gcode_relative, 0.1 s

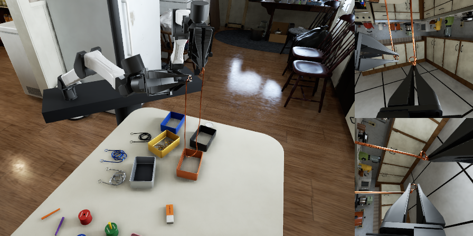R 696 57 390, 84 35 42, -47 7 88, 13. L 670 117 403, 93 -36 -7, 36 93 -4, 2. Camera 1220 -210 679, -74 33 -59, 40 92 2

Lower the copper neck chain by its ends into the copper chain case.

T1 G91 G1 X0.0 Y0.0 Z0.0 A0.0 B0.0 C0.0 S3.2
T2 G91 G1 X0.0 Y0.0 Z0.0 A0.0 B0.0 C0.0 S0.0
